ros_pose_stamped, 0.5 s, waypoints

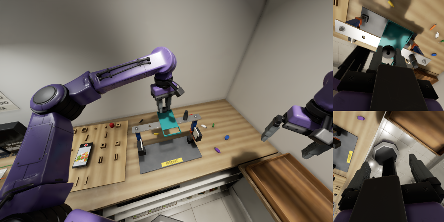R 407 -288 357, 0 0 -100, -34 -94 0, 94. L 523 125 319, -1 1 -100, 67 -74 -1, 29. Base. Camera 131 19 684, 71 17 -69, 23 -97 0
right_pose: {position: {x: 0.4068, y: -0.2882, z: 0.3570}, orientation: {x: 0.985, y: -0.173, z: 0.002, w: 0.001}}
right_gripper: {position: 0.0940}
left_pose: {position: {x: 0.5227, y: 0.1248, z: 0.3193}, orientation: {x: -0.934, y: -0.357, z: 0.003, w: 0.004}}
left_gripper: {position: 0.0294}
base: {forward: 0.0000, left: 0.0000, turn_left: 0.000}

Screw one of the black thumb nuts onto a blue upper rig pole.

right_pose: {position: {x: 0.4066, y: -0.2882, z: 0.3571}, orientation: {x: 0.985, y: -0.173, z: 0.002, w: 0.001}}
left_pose: {position: {x: 0.5829, y: 0.0076, z: 0.3270}, orientation: {x: -0.916, y: -0.400, z: 0.000, w: 0.002}}
left_gripper: {position: 0.0000}
